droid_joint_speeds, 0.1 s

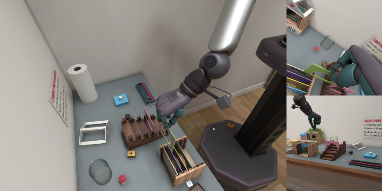R joints 11 51 32 99 63 -26 -72, 634 124 205, 10 0 -99, 99 4 10, 0, tips 15 38 124, 17 50 125, 6 45 62, -10 42 56, -22 42 51. Torso joints 765. Base. Camera 752 406 628, -12 -72 -68, -97 23 -7

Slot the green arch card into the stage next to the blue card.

[-0.18, 0.02, 0.15, 0.30, -0.16, -0.44, 0.44, 1.00, 0.000, 0.000, 0.000, 0.000, 0.000, 0.000, 0.000, 0.000, 0.000, 0.000, 0.000, 0.000, 0.000, 0.000, 0.000, -0.002, 0.000, 0.000, 0.00]
